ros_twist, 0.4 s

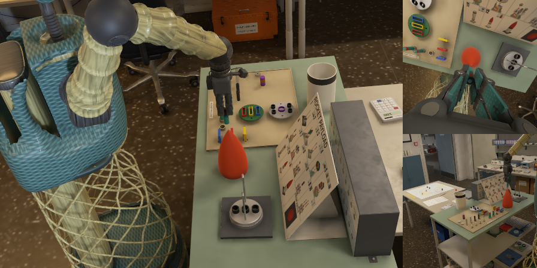R 490 -313 294, -1 0 -100, -41 -91 0, 14. Base. Camera 83 -1534 1349, 18 72 -67, 93 -36 -13

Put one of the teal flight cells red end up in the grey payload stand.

twist: {linear: {x: -0.007, y: -0.039, z: 0.005}, angular: {x: -0.01, y: -0.01, z: 0.00}}
gripper: {position: 0.000}
cmd_vel: {linear: {x: 0.000, y: 0.000}, angular: {z: 0.000}}
